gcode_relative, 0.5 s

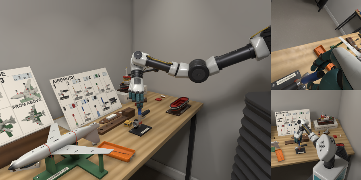R 571 -312 154, 0 0 -100, 8 100 0, 23, tips 15 27 125, 24 66 125, 7 66 125, -10 40 66, -21 39 60. Base. Camera 641 625 538, -5 -95 -31, -100 5 0

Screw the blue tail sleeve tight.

G91 G1 X-0.2 Y-0.4 Z0.5 A0.1 B0.0 C0.1 S12.7
M100 (thumb) -0.1 6.3 -0.6
M100 (index) 0.0 -3.8 0.0
M100 (middle) 0.0 -5.3 0.0
